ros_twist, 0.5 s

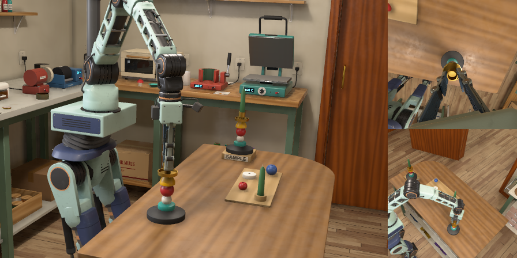R 442 -334 174, 0 0 -100, 50 -87 0, 27. Base. Camera 978 -1677 624, -32 92 -24, 94 33 4

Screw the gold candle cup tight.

twist: {linear: {x: 0.000, y: 0.000, z: 0.000}, angular: {x: -0.01, y: 0.01, z: -1.75}}
gripper: {position: 0.000}
cmd_vel: {linear: {x: 0.000, y: 0.000}, angular: {z: 0.000}}
